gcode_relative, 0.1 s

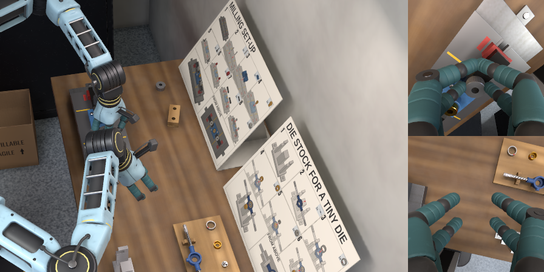R 464 -140 1036, 41 10 -90, 24 -97 0, 38, tips 19 -27 131, 19 27 131, -19 27 131, -19 -27 131. L 433 108 944, 0 0 -100, -75 -66 0, 0, tips 19 6 127, 19 -3 125, -19 -20 131, -19 18 130. Base. Camera 224 -1083 2387, 24 60 -76, 96 -28 8

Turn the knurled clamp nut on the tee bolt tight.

T1 G91 G1 X0.0 Y0.0 Z0.0 A0.0 B0.0 C0.0 S38.1
T2 M100 (thumb) 0.0 9.4 5.4
T2 M100 (index) 0.0 -12.4 7.9
T2 M100 (middle) 0.0 -21.9 8.0
T2 M100 (ring) 0.0 19.4 7.0
